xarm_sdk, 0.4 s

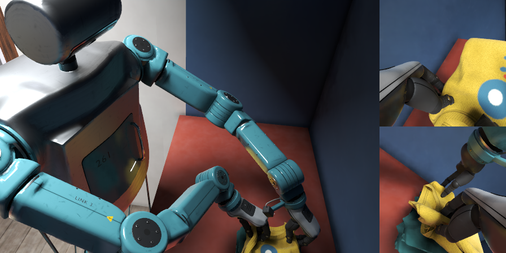R 494 99 97, 14 0 -99, 99 3 14, 0, tips 11 41 123, 22 53 125, 6 59 126. L 600 127 97, -17 1 -98, -98 7 17, 0, tips 20 -41 124, 20 -57 126, 2 -51 124. Base. Camera 529 -425 886, -32 71 -63, 91 42 1
right.set_servo_cartesian([494.1, 98.9, 96.6, 172.0, 0.0, 91.8])
right.set_gripper_position(4)
right.move_thumb(11.0, 40.5, 122.7)
right.move_index(21.9, 52.9, 124.9)
right.move_middle(6.3, 59.1, 126.1)
left.set_servo_cartesian([599.6, 126.7, 97.4, 170.0, -0.2, -93.9])
left.set_gripper_position(0)
left.move_thumb(20.4, -40.8, 123.6)
left.move_index(20.5, -57.0, 125.9)
left.move_middle(1.7, -51.4, 124.1)
base.move(0.0, 0.0, 0.0)

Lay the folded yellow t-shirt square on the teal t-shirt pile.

right.set_servo_cartesian([494.0, 101.2, 90.7, 172.0, -0.1, 91.8])
right.set_gripper_position(0)
right.move_thumb(20.4, 75.1, 103.8)
right.move_index(19.0, 30.2, 112.8)
right.move_middle(5.0, 43.4, 118.3)
left.set_servo_cartesian([600.1, 128.5, 91.5, 170.0, -0.2, -94.0])
left.move_thumb(21.0, -76.3, 103.6)
left.move_index(19.1, -30.0, 112.5)
left.move_middle(4.9, -41.3, 118.8)
base.move(-0.1, 0.0, 0.0)
